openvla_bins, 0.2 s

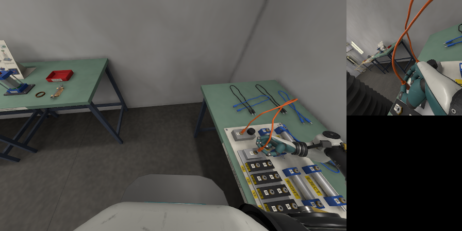R 409 163 563, -87 48 6, -36 -74 57, 2, tips 17 34 106, 19 57 108, 7 46 62, -10 43 55, -22 42 50. Base. Head 2 52. Camera 644, 0 -61 -79

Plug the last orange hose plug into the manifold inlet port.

129 130 133 128 128 128 1 128 128 128 128 128 128 128 128 128 128 128 128 128 128 128 128 128 128 128 128
